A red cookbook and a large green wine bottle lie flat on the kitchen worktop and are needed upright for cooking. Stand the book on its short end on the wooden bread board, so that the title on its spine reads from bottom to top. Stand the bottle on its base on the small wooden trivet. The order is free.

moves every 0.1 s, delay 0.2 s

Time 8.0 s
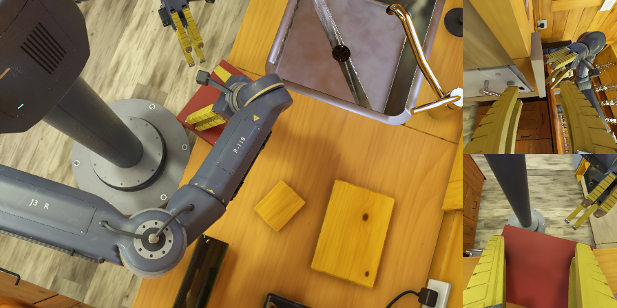C580 R490742330448581527547500588110e471674245 L483748360536500407500400500071e377748407

R494507496501480500500
R496507495501480500500
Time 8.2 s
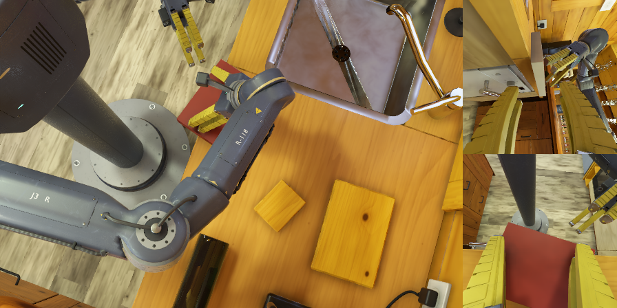C580 R490742329445581520534500594110e473670250 L484748360536500407500400500071e377748407

R497507495501480501500
R497508496501481500500
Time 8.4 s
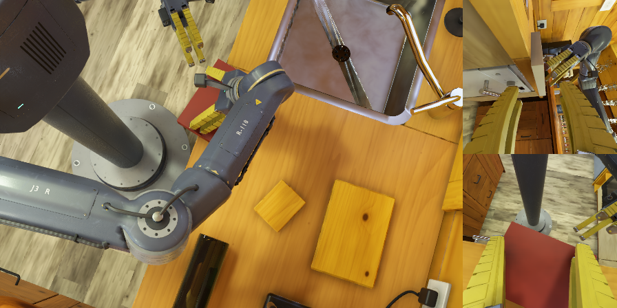C580 R489742328444581514524500597110e474669252 L483748360536500407500400500071e377748407

R496508496501483500500
R497508496501486500500
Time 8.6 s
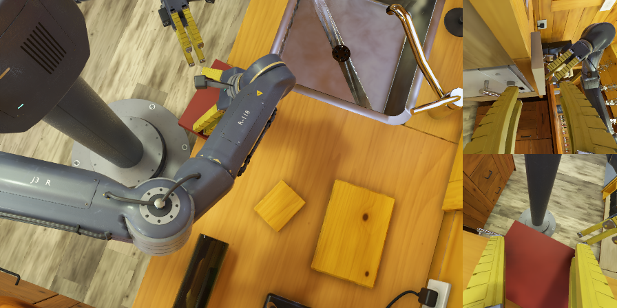C580 R488742327442581507512500599110e475666256 L484748360536500407500400500071e377748407

R498507497501489501500
hold
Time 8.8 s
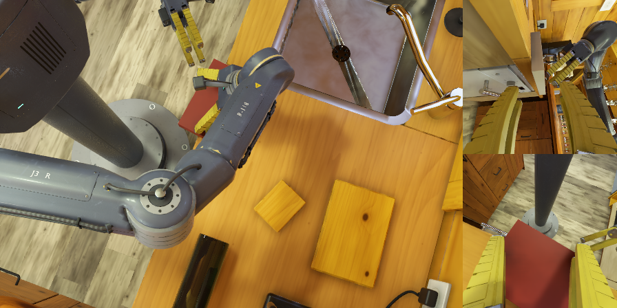C580 R488742326442582500501500600110e476664260 L484748360536500407500400500071e377748407

hold
R500498500500499500500
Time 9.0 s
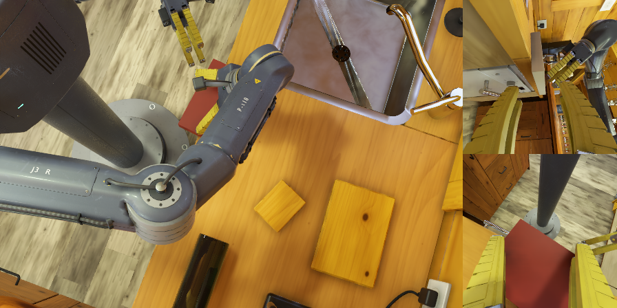C580 R488742326442581498497500600110e476663261 L484748360536500407500400500071e377748407

R500495500
R502493501501506501500
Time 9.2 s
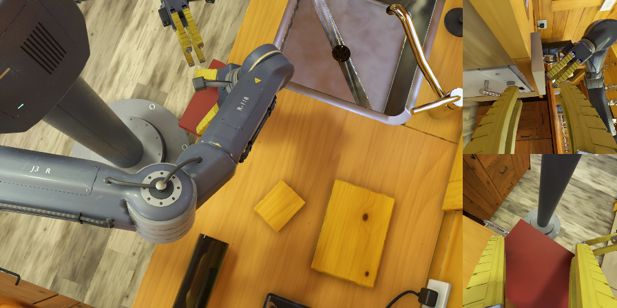C580 R488742326442582498497500600110e476663261 L484748360536500407500400500071e377748407

R506493504501516501500
R509496505501524501500
